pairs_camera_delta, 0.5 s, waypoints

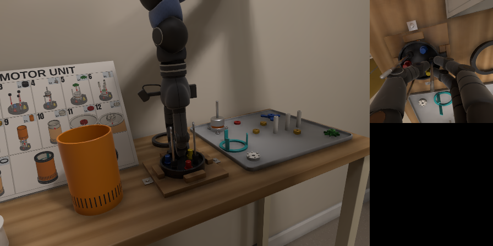R -12 59 609, 7 94 33, -17 -31 93, 4, tips 0 -15 176, 15 14 178, -15 8 177. Base. Camera 307, -7 -94 -32

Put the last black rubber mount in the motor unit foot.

position x=+0 y=+1 z=+0 rotation rx=+0.0 ry=+0.0 rz=+0.1 grip=+4 thumb thumb_x=+0 thumb_y=-3 thumb_z=+0 index index_x=+0 index_y=+2 index_z=+0 middle middle_x=+0 middle_y=+3 middle_z=+0 | base forward=+0 left=+0 turn_left=+0.0
